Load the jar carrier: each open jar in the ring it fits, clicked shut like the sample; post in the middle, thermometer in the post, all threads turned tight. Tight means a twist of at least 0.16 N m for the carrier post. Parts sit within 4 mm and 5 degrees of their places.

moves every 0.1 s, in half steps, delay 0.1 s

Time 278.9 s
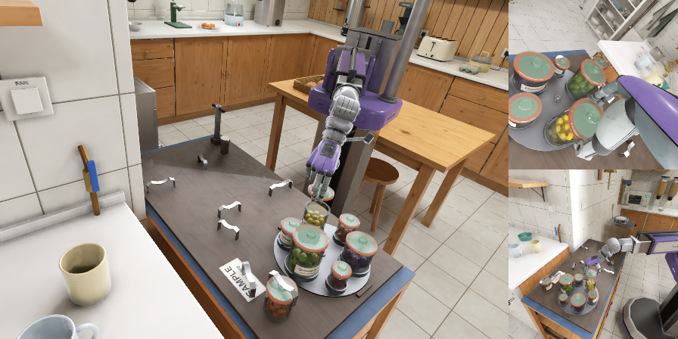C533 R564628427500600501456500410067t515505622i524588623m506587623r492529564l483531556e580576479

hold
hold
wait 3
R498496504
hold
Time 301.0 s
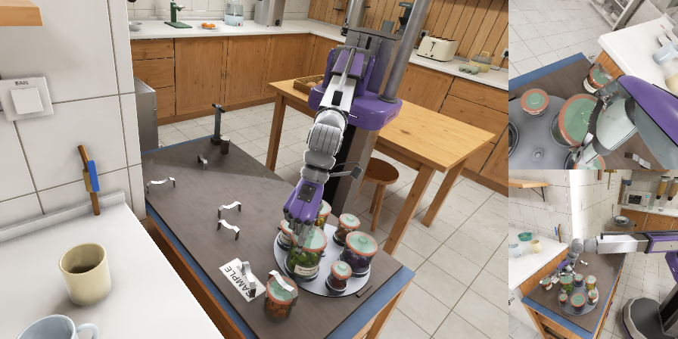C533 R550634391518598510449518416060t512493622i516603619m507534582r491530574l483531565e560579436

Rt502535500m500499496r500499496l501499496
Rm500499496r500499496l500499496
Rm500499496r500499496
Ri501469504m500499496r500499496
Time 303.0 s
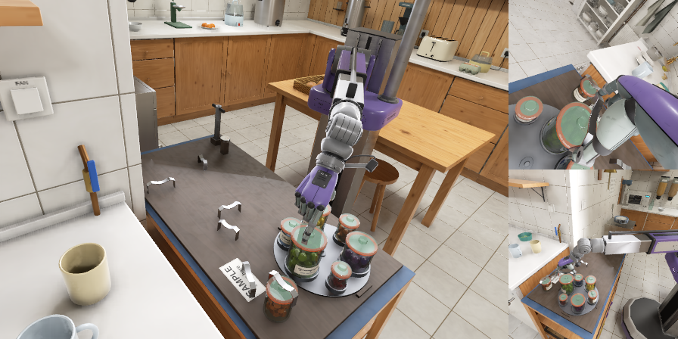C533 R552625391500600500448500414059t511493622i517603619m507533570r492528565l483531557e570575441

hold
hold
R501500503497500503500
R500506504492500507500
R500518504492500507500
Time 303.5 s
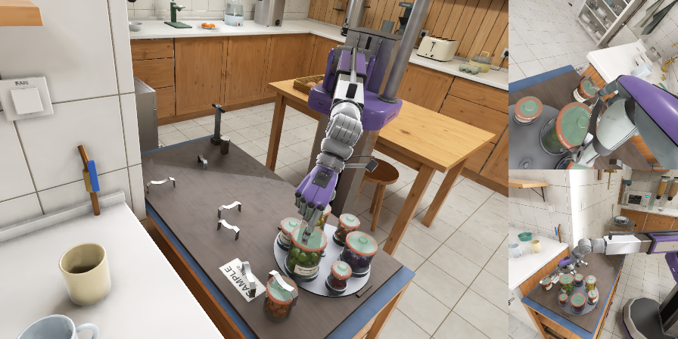C533 R552626391499600498448498414059t511493622i517603619m507533570r492528565l483531557e570575442

R500530504493500506500
R499540502
R499542502
R498534504
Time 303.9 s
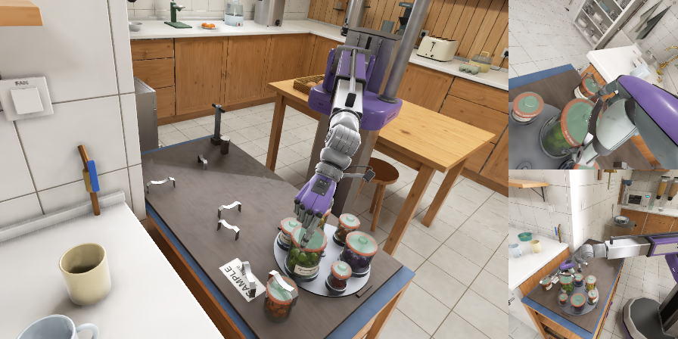C533 R552633391495600494449493415059t511493622i517602619m507533570r492528565l483531557e572582444

R500522504
R499516502t505535500i500468504r500501497
R497506501500500500500
R497492501
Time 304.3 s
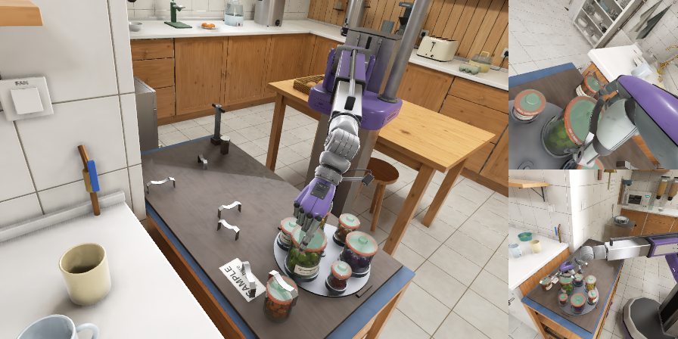C533 R552634391495600494448493415059t510494622i517604619m507533570r492529565l483531557e572585443

R499480502
R499480502
hold
Rt501535500i500470504
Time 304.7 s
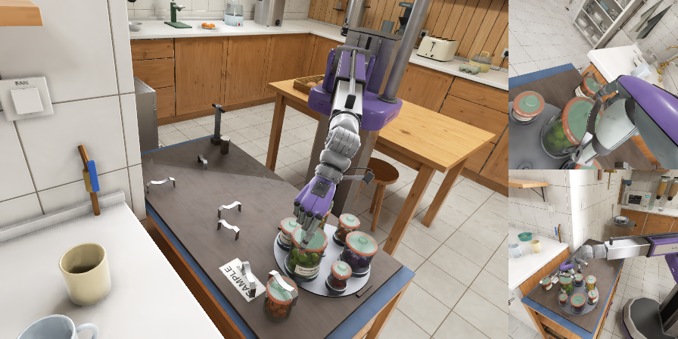C533 R552633390495600495449493415059t513493622i517602619m507533570r492529564l483531556e572583444

hold
hold
Rt500535500
R500494504
R502500505
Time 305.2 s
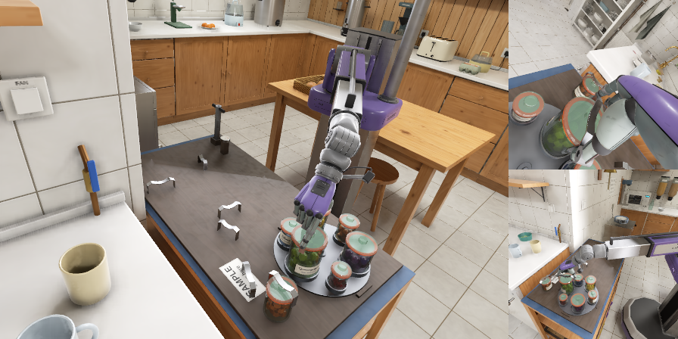C533 R552633391495600494449493415059t513493622i517602619m507533570r492529564l483531556e572583444

R502504505
R500500504
hold
hold
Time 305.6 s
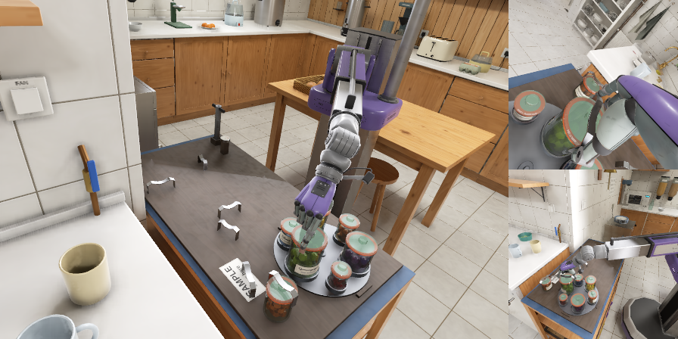C533 R552633391495600494449492415060t511493622i517602619m507533570r492529564l483531556e572584444

Rt497496498i501507497
Rt496493497i501506498
hold
Rt498493497i501509496
Rt500499500i503508497m500500499
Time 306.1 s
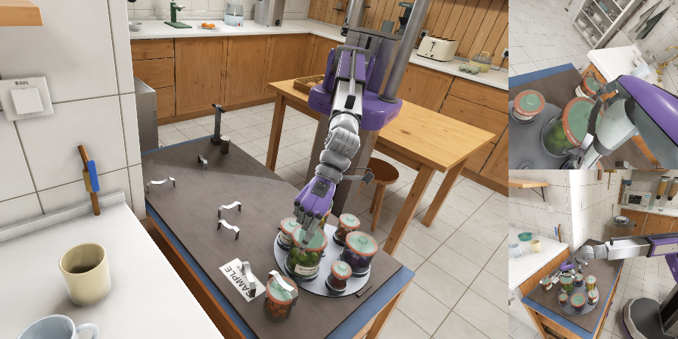C533 R552634391495600494449492415069t508486620i518608617m507533570r492529564l483531556e572584444

Rt500501501
Ri503503499
Rt500502501
Rt500501500
Ri501500500
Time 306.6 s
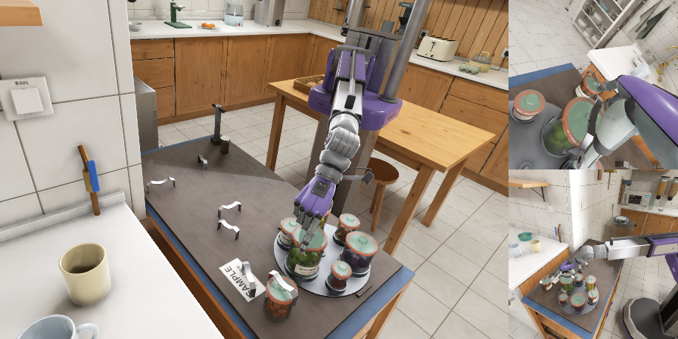C533 R552634391495600494449492415071t508488620i522615614m507533570r492529564l483531556e572584444

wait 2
R499474502
R495454506
R472448523500504500500
R445456539501508498500
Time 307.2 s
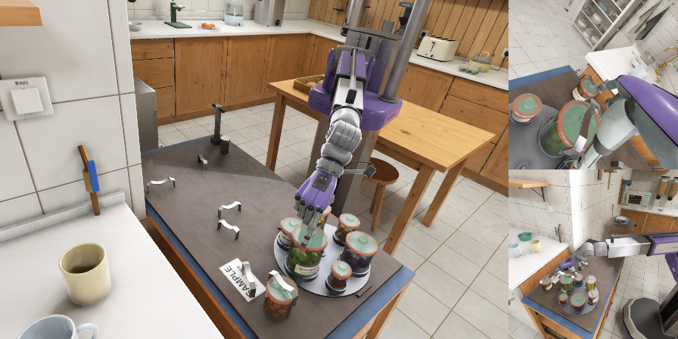C533 R551628392495600494448492415071t508488620i522615614m507533570r492529564l483531556e572580444

R422476552501510498500
R409498560503512499500
R405510565503514499500
R404514567501514498500
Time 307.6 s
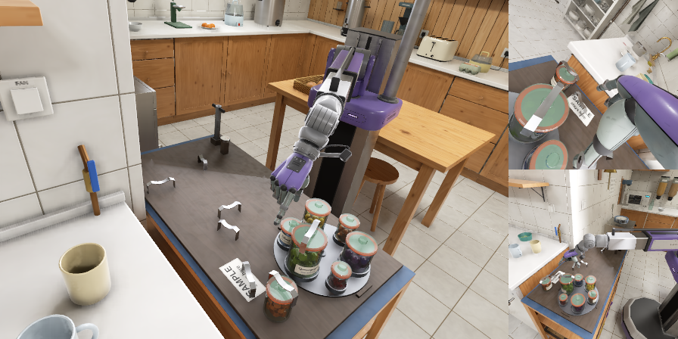C533 R535625403496600496442494419071t508488620i522615614m507533570r492529564l483531556e561576452

R407516566500512500500
R405518565502512501500
R404518567503512499500
R404518567503512499500
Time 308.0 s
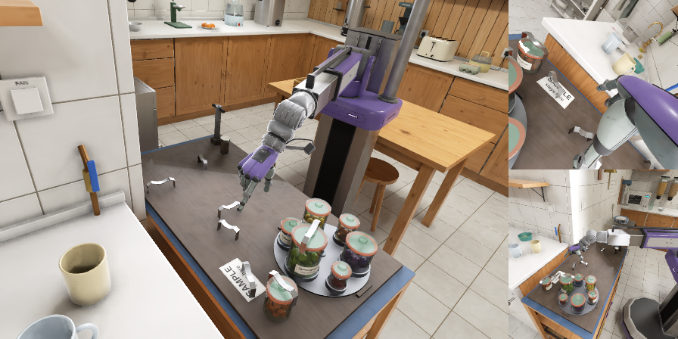C533 R515629416496600497435495425071t508488620i522615614m507533570r492529564l483531556e546579462

R405516565500514500500
R405516565500514500500
R405518565503514499500
R405518565503512499500
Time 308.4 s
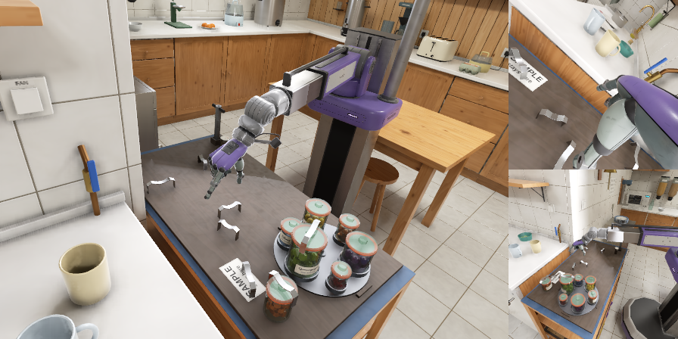C533 R495633429497600497428496431071t508488620i522615614m507533570r492529564l483531556e530582472

R404518567502512501500
R404518567500514500500
R405518565501514498500
R406518563503512499500
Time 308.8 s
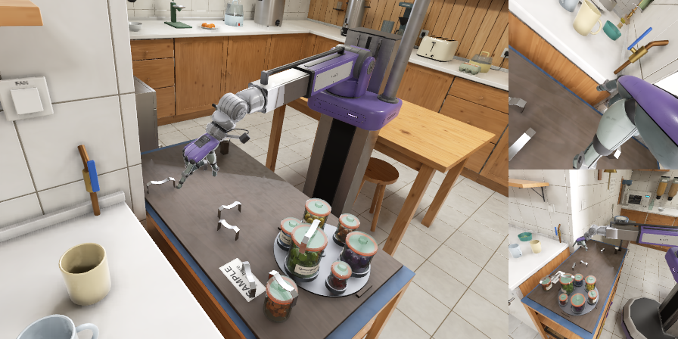C533 R475637443499600498421498438071t508488620i522615614m507533570r492529564l483531556e514585481

R408520564502512501500
R410522565500512500500
R413526562500512500500
R421528554501512498500
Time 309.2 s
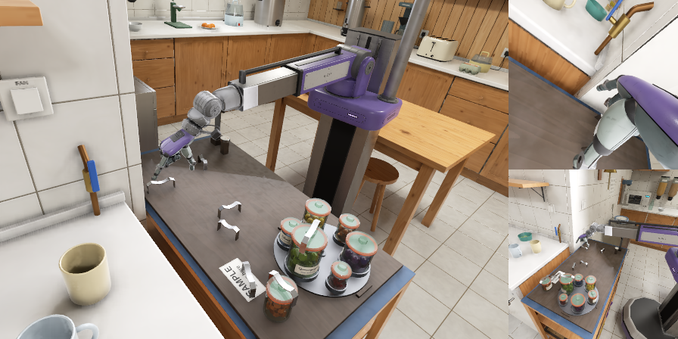C533 R455642456500600499417499445071t508488620i522615614m507533570r492529564l483531556e498589490

R443528540502508501500
R464526526502506501500
R484516515
hold
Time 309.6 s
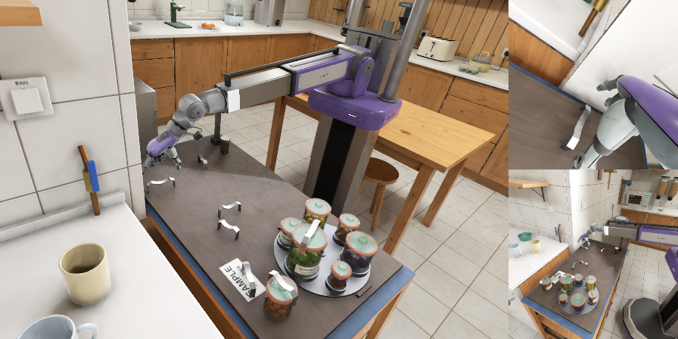C533 R444648463500600500414500450071t508488620i522615614m507533570r492529564l483531556e486594495

R502498501
hold
hold
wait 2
R504496502
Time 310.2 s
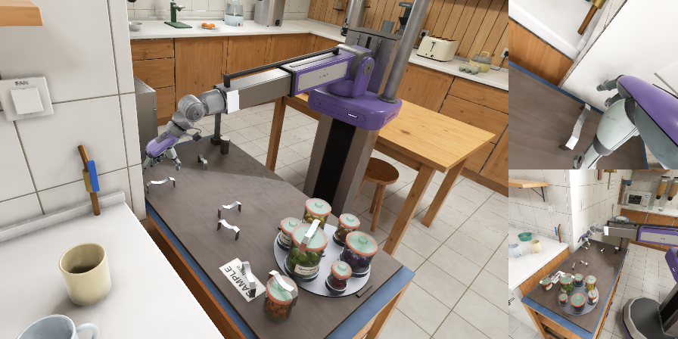C533 R444649463500600500413500450071t508488620i522615614m507533570r492529564l483531556e486595495

hold
hold
hold
R500512500t507503502i493489505m499504517r499502514l499502514
R500528500
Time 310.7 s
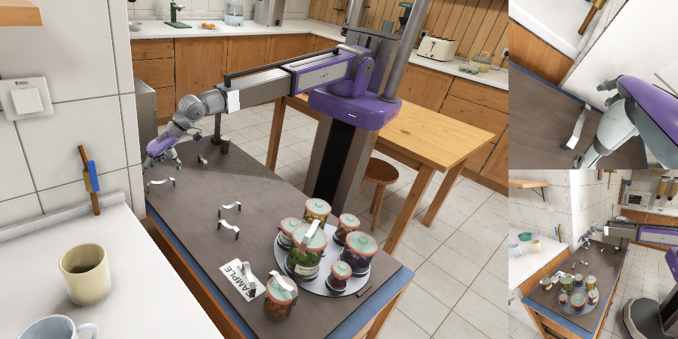C533 R444649463500600500413500450071t508488620i522615614m507533570r492529564l483531556e486595495

R500540500m500502513
R499542502m500502505r500501503l500501504
R501538503t501500500
R501524503m500501501
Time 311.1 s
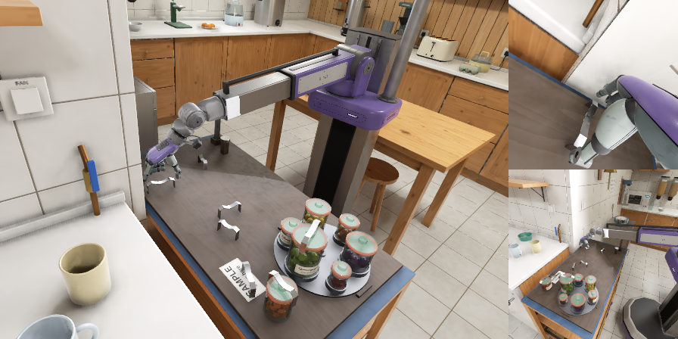C533 R444656463500600500413500450064t515490622i516604618m506536586r491531578l482533570e486602495

R501512503
hold
hold
R502498501
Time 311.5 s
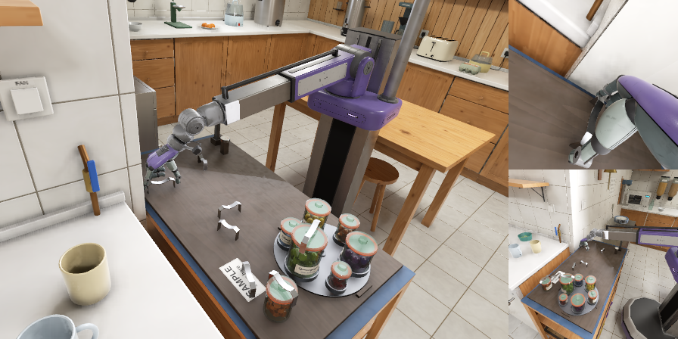C533 R444660463500600500413500450065t515490622i515604618m506537587r491531578l482532570e486605495

hold
Rt500504500i500497501
Rt500505500i500495502
Rt500505500i500496501
Rt500505500i500497501
Rt500506501i500495501
Rt500518501i500483503m500498496r500499497l501499498
Rt501529500i501471503r500499496l501499496
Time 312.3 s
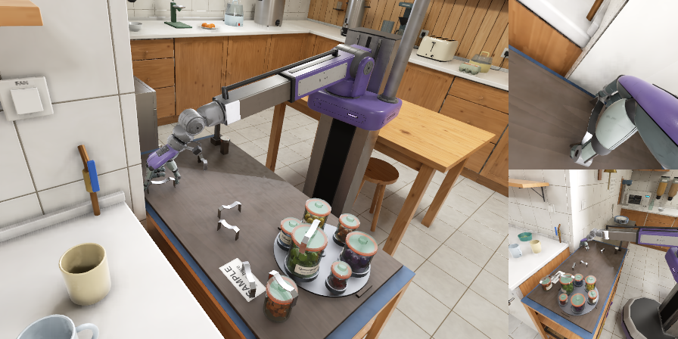C533 R444660463500600500413500450058t515495622i516601619m506537587r491531578l482532570e486605495

Rt501533500i501470503m500498496r500499496l502499496
Rt501533499m500498496r500499496l502500496
Ri501473502m500498496r500499496l502500496
Rm500499496r500499496l501499496
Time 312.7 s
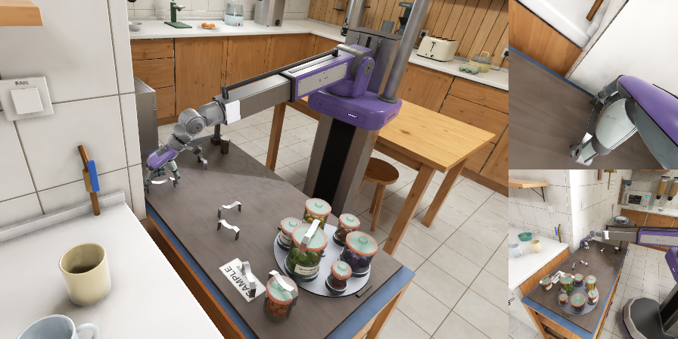C533 R444660463500600500413500450055t515496622i515597620m506534582r492530574l483531565e486605495

Rm500499496r500499496l501499496
R501490503m501499496r500499496l500499496
R501474503m501499496r500499496
R516458494500498500500t502534499m500499496r500499496l500500498
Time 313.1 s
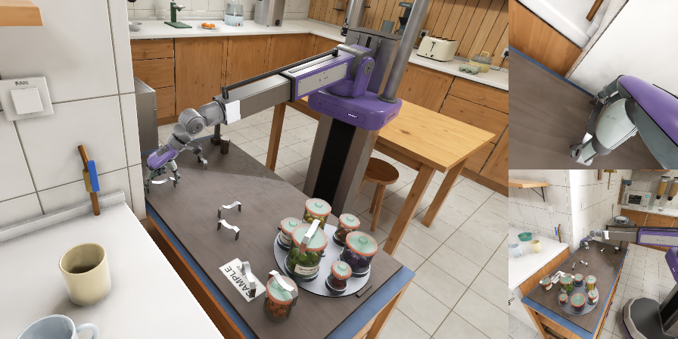C533 R444659463500600500413500450054t515496622i515597621m506533577r492529570l484530560e486604495

R543452482500494500500m500499496r500500496l500501498
R570452470500492500500
R589458463500490500500m500500497r500500497
R596462458500488500500
